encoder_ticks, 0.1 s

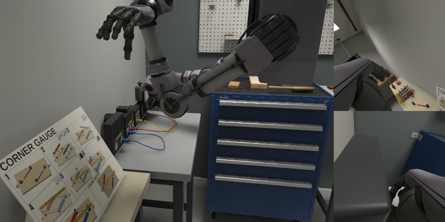R joints 45 13 45 152 79 -71, 658 -422 43, 34 -6 -94, -30 -95 -5, 0, tips 12 41 107, 21 53 111, 5 44 63, -12 43 56, -28 40 52. L joints 48 -5 117 -81 -107 19, 408 406 497, 12 51 -85, -6 -85 -52, 96, tips 15 12 123, 26 -105 124, 5 -106 125, -16 -106 122, -40 -102 103. Torso joints 527. Base. Camera 53 1042 571, 31 -89 -32, -94 -33 0
2558,2196,2556,3772,2952,1240,0,12,41,107,21,53,111,5,44,63,-12,43,56,-28,40,52,2593,1996,3384,1127,835,2268,96,15,12,123,26,-105,124,5,-106,125,-16,-106,122,-40,-102,103,527,0,0,2048

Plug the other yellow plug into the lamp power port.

2554,2196,2562,3774,2953,1237,0,15,35,108,21,58,109,5,45,71,-11,39,63,-27,37,58,2593,1996,3384,1128,835,2268,96,15,12,123,26,-105,124,5,-106,125,-16,-106,122,-40,-102,103,527,0,0,2048
